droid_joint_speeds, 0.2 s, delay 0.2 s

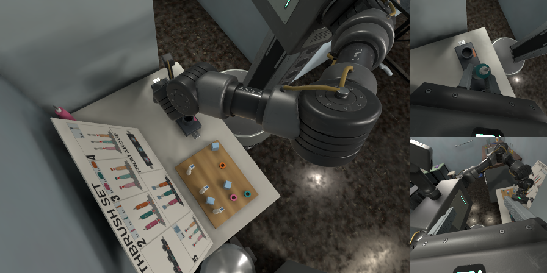R joints 94 43 -28 113 -65 53 -75, 350 -138 1288, -28 89 -35, 96 29 -4, 110. L joints 109 33 -123 101 -37 36 -126, 497 136 887, -24 -53 -82, -91 40 0, 26. Torso joints 634. Base. Camera 643 472 1500, -25 -26 -93, -90 43 12

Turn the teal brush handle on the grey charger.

[0.00, 0.00, 0.01, 0.01, 0.00, 0.00, 0.01, 0.00, 0.03, 0.02, 0.02, 0.06, -0.01, -0.06, 0.06, 0.64, 0.000, 0.000, 0.000, 0.00]
